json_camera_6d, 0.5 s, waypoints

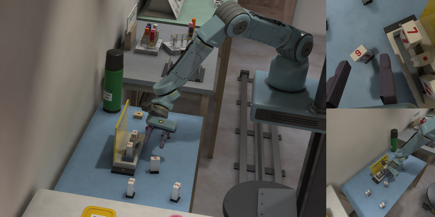R -51 108 1824, -34 89 -31, -93 -26 28, 45. Camera 1053, 9 -88 -47
{"arm": {"position": [-0.051, 0.108, 1.824], "rotation": [-0.169, -0.377, -0.911, -0.926, -0.256, 0.278], "gripper": 0.045}}

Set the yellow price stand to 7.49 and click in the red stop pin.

{"arm": {"position": [-0.046, 0.125, 1.804], "rotation": [0.162, -0.275, -0.948, -0.987, -0.026, -0.161], "gripper": 0.045}}
